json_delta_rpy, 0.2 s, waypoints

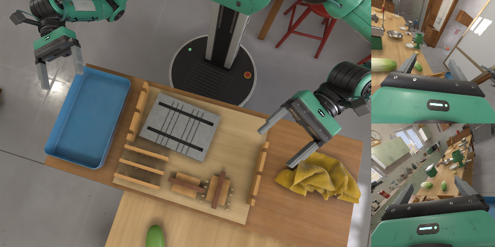R 605 -246 405, 76 65 -7, 58 -72 -38, 110. L 543 315 485, 91 -38 -15, -34 -91 23, 86. Camera 700 180 1051, -19 -11 -97, -45 90 -2

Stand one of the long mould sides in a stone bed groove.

{"right": {"position": {"x": 0.1, "y": -0.1, "z": 0.0}, "rotation": {"roll": 0.0, "pitch": -0.1, "yaw": 0.0}}, "left": {"position": {"x": 0.3, "y": 11.3, "z": -55.5}, "rotation": {"roll": 3.1, "pitch": 6.4, "yaw": 4.2}, "grip": 0.65}}
